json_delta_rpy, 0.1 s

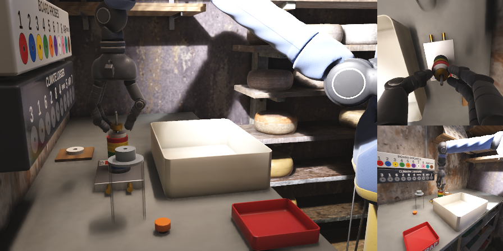R 526 -728 1014, -1 0 -100, 52 -85 0, 34, tips 0 -29 176, 15 28 178, -15 28 178. Base. Camera 1162 -108 1222, -82 -52 -24, -53 85 -1

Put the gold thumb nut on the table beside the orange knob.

{"arm": {"position": {"x": -0.4, "y": -1.0, "z": 0.3}, "rotation": {"roll": 0.2, "pitch": 0.1, "yaw": -0.1}}}
